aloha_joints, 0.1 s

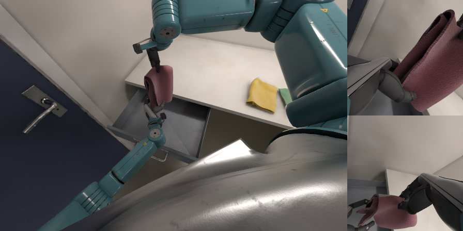R joints 108 38 -98 107 63 -74 74, 547 -140 1053, 0 0 -100, 100 1 0, 3, tips 11 30 125, 21 47 124, 3 49 127. L joints 29 -2 -67 77 -60 -53 168, 520 -120 877, 63 -74 -21, -76 -65 0, 48, tips 15 -16 124, 21 -84 126, 4 -74 126. Torso joints 317. Base. Head -25 58. Camera 127 -29 1358, 48 -22 -85, -42 -91 0
[0.510, -0.029, -1.168, 1.340, -1.042, -0.920, 2.937, 0.50, 0.015, -0.016, 0.124, 0.021, -0.084, 0.126, 0.004, -0.074, 0.126, 1.885, 0.666, -1.712, 1.872, 1.093, -1.286, 1.288, 0.03, 0.011, 0.030, 0.125, 0.021, 0.047, 0.124, 0.003, 0.049, 0.127, 0.317, 0.000, 0.000, 0.000, -0.435, 1.013]

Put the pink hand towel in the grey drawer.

[0.510, -0.029, -1.169, 1.341, -1.042, -0.921, 2.937, 0.42, 0.015, -0.019, 0.124, 0.021, -0.081, 0.126, 0.004, -0.068, 0.126, 1.885, 0.665, -1.712, 1.872, 1.094, -1.287, 1.288, 0.00, 0.020, 0.071, 0.106, 0.018, 0.023, 0.111, 0.006, 0.034, 0.118, 0.317, 0.000, 0.000, 0.000, -0.433, 1.013]
